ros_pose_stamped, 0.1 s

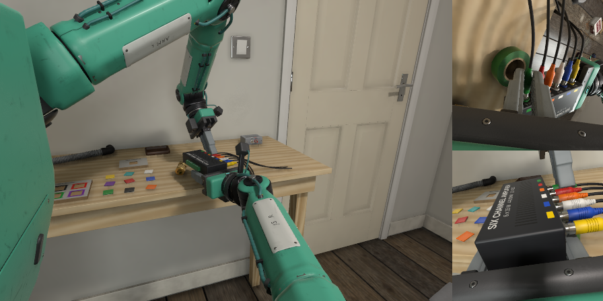R 421 447 47, -25 97 -7, 97 25 -1, 60. L 460 527 74, 16 -60 -78, 21 -75 62, 10. Camera 246 -203 324, 32 90 -31, 94 -33 0
right_pose: {position: {x: 0.4208, y: 0.4467, z: 0.0471}, orientation: {x: -0.449, y: -0.577, z: -0.415, w: 0.541}}
right_gripper: {position: 0.0598}
left_pose: {position: {x: 0.4603, y: 0.5266, z: 0.0740}, orientation: {x: 0.936, y: 0.125, z: 0.039, w: 0.327}}
left_gripper: {position: 0.0095}

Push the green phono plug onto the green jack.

right_pose: {position: {x: 0.4195, y: 0.4456, z: 0.0478}, orientation: {x: -0.450, y: -0.577, z: -0.415, w: 0.541}}
right_gripper: {position: 0.0498}
left_pose: {position: {x: 0.4618, y: 0.5262, z: 0.0737}, orientation: {x: 0.936, y: 0.124, z: 0.034, w: 0.328}}
left_gripper: {position: 0.0000}
